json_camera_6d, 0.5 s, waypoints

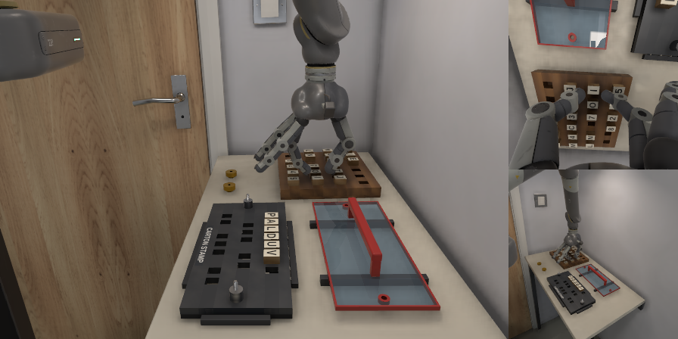R 136 -11 803, 4 93 36, -100 3 4, 28, tips 0 -27 176, 30 122 159, 0 25 178, -30 125 157. Camera 354, -4 -93 -36
{"arm": {"position": [0.136, -0.011, 0.803], "rotation": [-0.025, 0.363, -0.931, -0.999, 0.027, 0.037], "gripper": 0.028, "thumb": [0.000, -0.027, 0.176], "index": [0.030, 0.122, 0.159], "middle": [0.000, 0.025, 0.178], "ring": [-0.030, 0.125, 0.157]}}

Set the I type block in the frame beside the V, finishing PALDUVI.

{"arm": {"position": [0.135, 0.007, 0.810], "rotation": [-0.025, 0.363, -0.931, -0.999, 0.035, 0.041], "gripper": 0.029, "thumb": [0.000, -0.027, 0.176], "index": [0.030, 0.126, 0.155], "middle": [0.000, 0.025, 0.178], "ring": [-0.030, 0.125, 0.157]}}
